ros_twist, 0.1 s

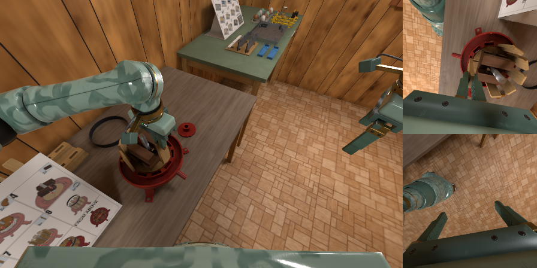R 365 -371 323, 1 1 -100, 70 -71 0, 110. L 397 127 230, 0 0 -100, 49 87 0, 9. Base. Camera 126 1 630, 60 1 -80, 1 -100 0

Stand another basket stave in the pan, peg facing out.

right_twist: {linear: {x: 0.000, y: 0.000, z: 0.000}, angular: {x: 0.00, y: 0.00, z: 0.00}}
right_gripper: {position: 0.110}
left_twist: {linear: {x: -0.003, y: 0.004, z: -0.069}, angular: {x: 0.00, y: 0.04, z: 0.00}}
left_gripper: {position: 0.000}
cmd_vel: {linear: {x: 0.000, y: 0.000}, angular: {z: 0.00}}
